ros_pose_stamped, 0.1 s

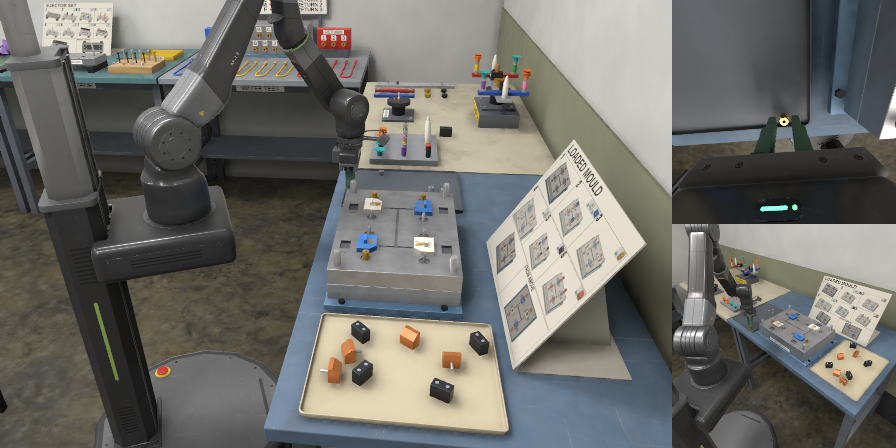R 502 76 42, 0 0 -100, -39 -92 0, 21. Base. Camera 104 -1207 687, 23 84 -49, 96 -28 -2
pose: {position: {x: 0.5022, y: 0.0759, z: 0.0416}, orientation: {x: -0.979, y: 0.202, z: 0.003, w: 0.001}}
gripper: {position: 0.0213}
base: {forward: 0.0000, left: 0.0000, turn_left: 0.000}

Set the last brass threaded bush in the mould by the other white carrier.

pose: {position: {x: 0.5024, y: 0.0758, z: 0.0379}, orientation: {x: -0.979, y: 0.202, z: 0.003, w: 0.001}}
base: {forward: -0.0001, left: 0.0002, turn_left: 0.000}
